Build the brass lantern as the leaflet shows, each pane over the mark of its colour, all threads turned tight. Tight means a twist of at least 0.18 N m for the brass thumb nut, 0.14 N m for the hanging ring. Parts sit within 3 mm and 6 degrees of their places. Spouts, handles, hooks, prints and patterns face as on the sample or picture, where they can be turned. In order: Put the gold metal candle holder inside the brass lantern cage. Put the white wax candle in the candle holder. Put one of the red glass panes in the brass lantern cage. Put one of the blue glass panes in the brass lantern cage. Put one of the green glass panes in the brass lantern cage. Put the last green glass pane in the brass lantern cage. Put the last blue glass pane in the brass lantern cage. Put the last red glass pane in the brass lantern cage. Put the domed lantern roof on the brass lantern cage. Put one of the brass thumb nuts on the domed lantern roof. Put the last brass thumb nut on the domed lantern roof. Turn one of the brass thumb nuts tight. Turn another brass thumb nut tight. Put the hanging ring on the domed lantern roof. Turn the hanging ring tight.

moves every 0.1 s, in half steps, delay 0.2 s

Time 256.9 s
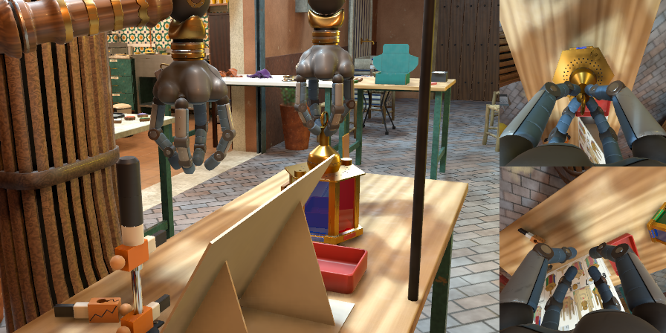C514 R472561495500600500599500484040t500470679i530500679m500530679r470500679e378501451 L539558557500600500600500509019t500519678i518497678m497481678r480502679e544468659

L500502502500568500500t500485492i477505486m504523487r524497486e503484492
L500504502500552500500i477507486m507522487r524494486
L500504502500536498500i478509487m509522487r524492486
L500502502500520498500i478511487r523490486
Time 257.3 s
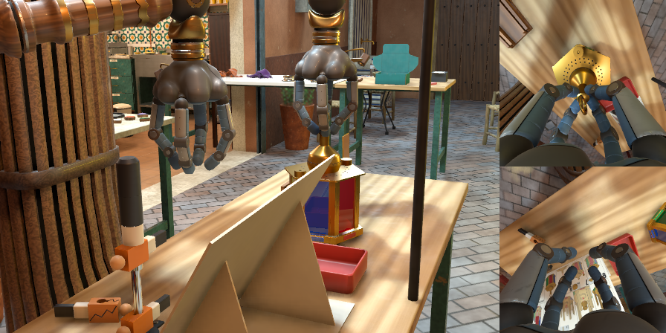C514 R472562495500600500599500484040t500470679i530500679m500530679r470500679e378501451 L539559557500600500594500466017t500519678i518494678m494482678r481505678e544465658

L499502504500508500500i478513487m511522487r522489486
hold
Li478514486m512521487r522487486
Li478515486m513522487r522486486
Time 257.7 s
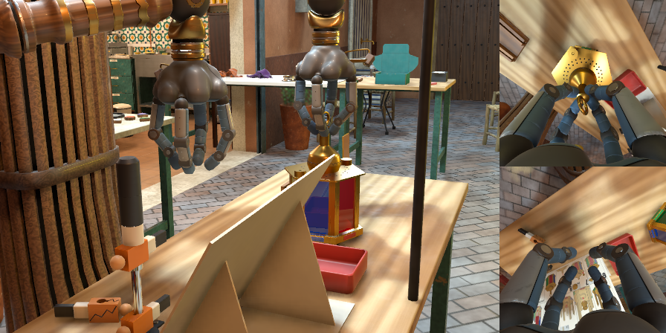C514 R472562495500600500599500484040t500470679i530500679m500530679r470500679e378501451 L539559557500600500591500458017t500519678i518495678m494482678r482505678e544464658

L500502502500510500500
L500502502500522500500t499486492i478514486m514521487r522486486
L499502504500528500500
L499502504500528500500
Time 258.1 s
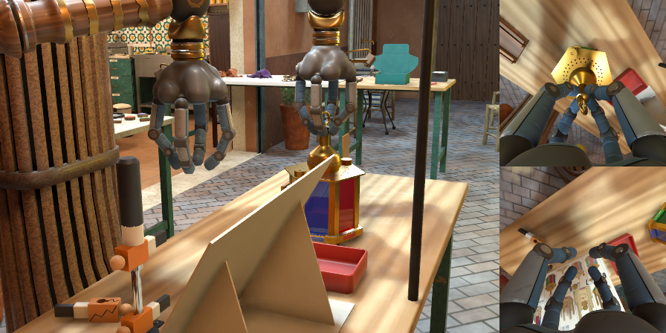C514 R472562495500600500599500484040t500470679i530500679m500530679r470500679e378501451 L539559556500600500586500449017t500519678i518500678m497482678r481501678e544464658

L499502504500518500500
hold
hold
L499498504500500500500
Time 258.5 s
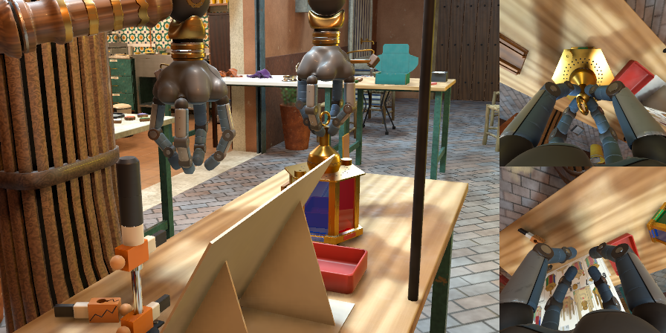C514 R472562495500600500599500484040t500470679i530500679m500530679r470500679e378501451 L539559556500600500581500441017t500518678i518500678m497482678r481501678e544464658

Lt499486492m513522486
hold
hold
L499500504500504500500t499487493i479505488m508521488r521494488
L499502504500506500500t500494497i490504495m504509495r510496495
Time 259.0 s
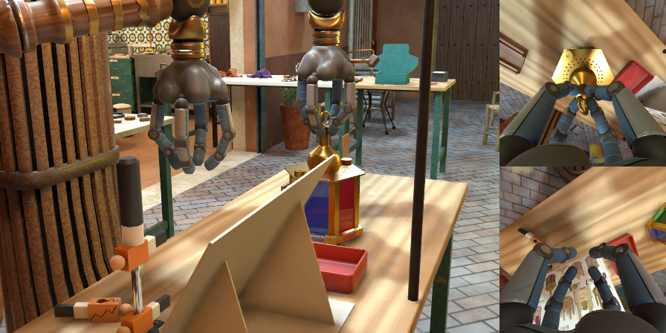C514 R472562495500600500599500484040t500470679i530500679m500530679r470500679e378501451 L539559556500600500581500442017t500519678i518500678m497482678r481501678e544464658

Lt500501500i500501500m501500500r500499500
Lt500501500i501501500m501499500r499499500
L500500502500500500500t500502500i502501500m501499500r499499500
L498498502i502501499m501498499r499499499
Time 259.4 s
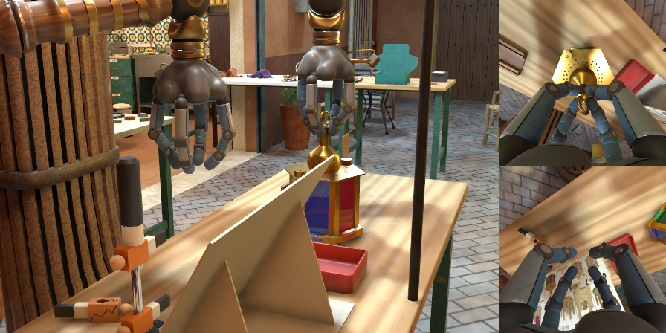C514 R472562495500600500599500484040t500470679i530500679m500530679r470500679e378501451 L540559557500600500580500440021t500520679i520499679m496479679r479502679e544464658

Lt500504499i504501499m501497499r497499499
Lt500509500i510500500m503490500r490499499
L499498504t500510501i511500501m503490501r490499501
Lt500507501i508500501
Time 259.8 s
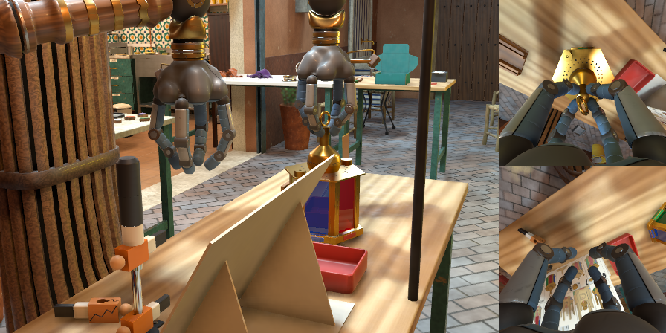C514 R472562495500600500599500484040t500470679i530500679m500530679r470500679e378501451 L539559557500600500580500440035t500527678i526500678m498473678r473500678e544464658

Lr497500501
L498492502
L498462502
L499432504
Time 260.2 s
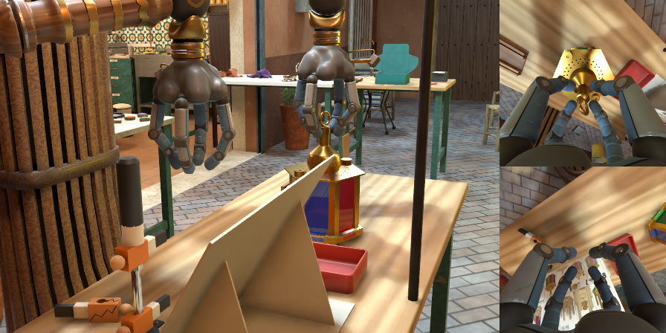C514 R472562495500600500599500484040t500470679i530500679m500530679r470500679e378501451 L539557557500600500580500440044t500532679i532500679m500468679r468500679e544463658

L499422516e505456517
L502430533e504456533
L506444568e499468563
L509456603e492472598
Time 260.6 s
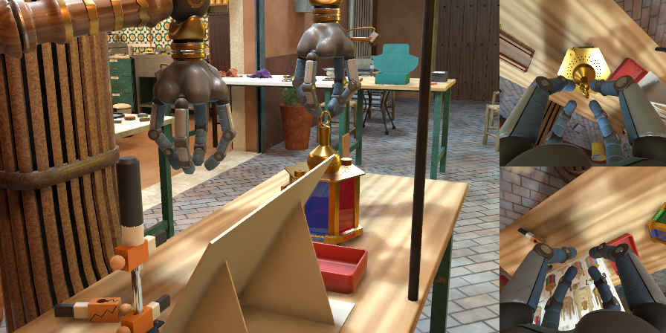C514 R472562495500600500599500484040t500470679i530500679m500530679r470500679e378501451 L540543560500600500580500440044t500532679i532500679m500468679r468500679e545455663

L513466625e484472619
L512478632e475480624
L510482630
L510486620
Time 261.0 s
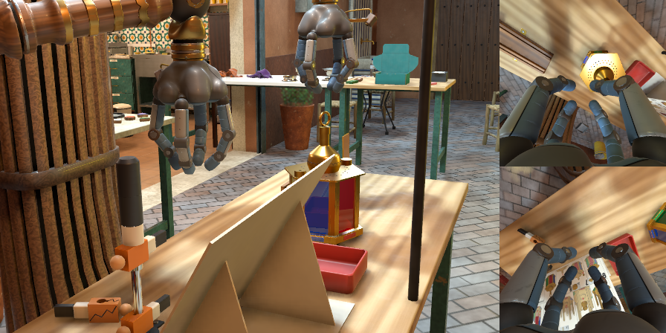C514 R472562495500600500599500484040t500470679i530500679m500530679r470500679e378502451 L542536584501600500580499440044t500532679i532500679m500468679r468500679e542449688

L509492595
L506496566e478492555
L502498535e490492523
hold
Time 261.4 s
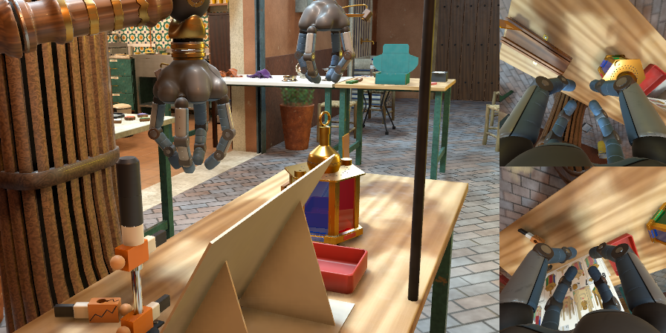C514 R472561495500600500599500484040t500470679i530500679m500530679r470500679e378501451 L544534606500600500580500440044t500532679i532500679m500468679r468500679e534447708

hold
hold
hold
hold
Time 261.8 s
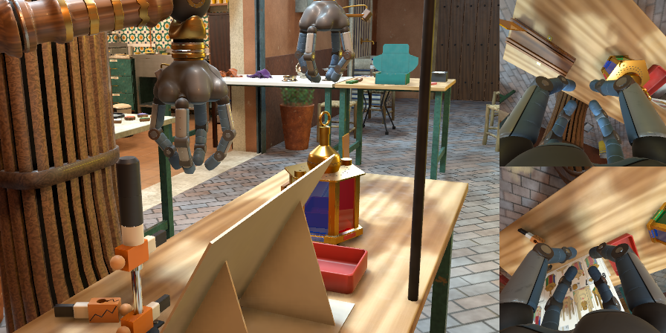C514 R472562495500600500599500484040t500470679i530500679m500530679r470500679e378501451 L545534606500600500580500440044t500532679i532500679m500468679r468500679e534446709

hold
hold
hold
hold
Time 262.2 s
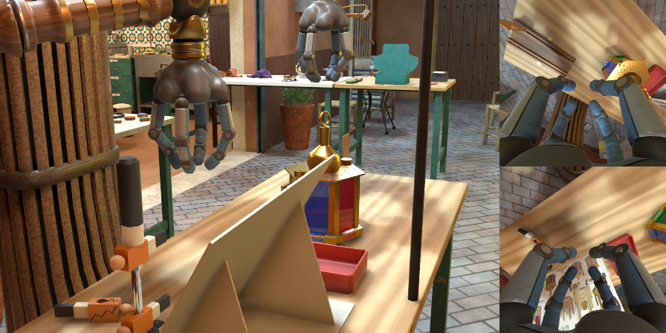C514 R472561495500600500599500484040t500470679i530500679m500530679r470500679e378501451 L545534606500600500580500440044t500532679i532500679m500468679r468500679e534446709

hold
hold
hold
hold
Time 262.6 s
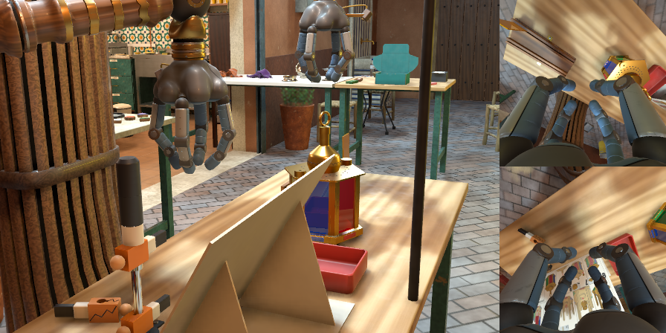C514 R472562495500600500599500484040t500470679i530500679m500530679r470500679e378501451 L545534606500600500580500440044t500532679i532500679m500468679r468500679e534446709

done
